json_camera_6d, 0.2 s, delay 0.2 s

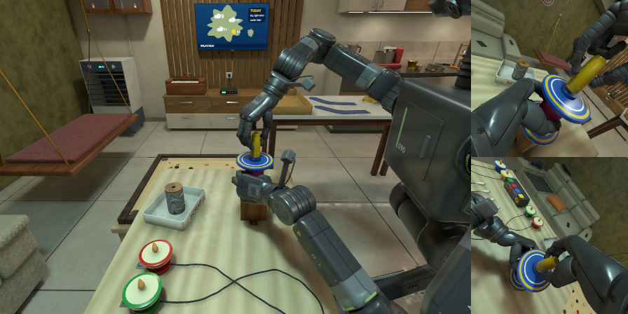R 57 -39 678, 1 88 48, -90 22 -39, 19, tips 15 30 124, 24 65 125, 5 64 124, -10 40 62, -21 39 56. L 55 59 724, 16 -10 98, 99 8 -15, 49, tips 16 -14 124, 24 -78 126, 6 -78 125, -11 -43 56, -22 -42 51. Base. Camera 537, 0 -88 -47
{"right": {"position": [0.057, -0.039, 0.678], "rotation": [0.446, 0.424, -0.788, -0.895, 0.217, -0.389], "gripper": 0.019, "thumb": [0.015, 0.030, 0.124], "index": [0.024, 0.065, 0.125], "middle": [0.005, 0.064, 0.124], "ring": [-0.010, 0.040, 0.062], "little": [-0.021, 0.039, 0.056]}, "left": {"position": [0.055, 0.059, 0.724], "rotation": [0.062, -0.991, -0.115, 0.985, 0.080, -0.153], "gripper": 0.049, "thumb": [0.016, -0.014, 0.124], "index": [0.024, -0.078, 0.126], "middle": [0.006, -0.078, 0.125], "ring": [-0.011, -0.043, 0.056], "little": [-0.022, -0.042, 0.051]}, "base": [0.000, 0.000, 0.000]}

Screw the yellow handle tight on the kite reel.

{"right": {"position": [0.057, -0.038, 0.678], "rotation": [-0.409, 0.431, -0.804, -0.913, -0.186, 0.364], "gripper": 0.005, "thumb": [0.017, 0.047, 0.119], "index": [0.023, 0.057, 0.122], "middle": [0.005, 0.056, 0.122], "ring": [-0.010, 0.041, 0.057], "little": [-0.021, 0.040, 0.052]}, "left": {"position": [0.055, 0.061, 0.725], "rotation": [0.059, -0.992, -0.113, 0.985, 0.077, -0.155], "gripper": 0.034, "thumb": [0.016, -0.035, 0.121], "index": [0.023, -0.067, 0.123], "middle": [0.006, -0.066, 0.122], "ring": [-0.011, -0.043, 0.056], "little": [-0.022, -0.042, 0.051]}, "base": [0.000, 0.000, 0.000]}
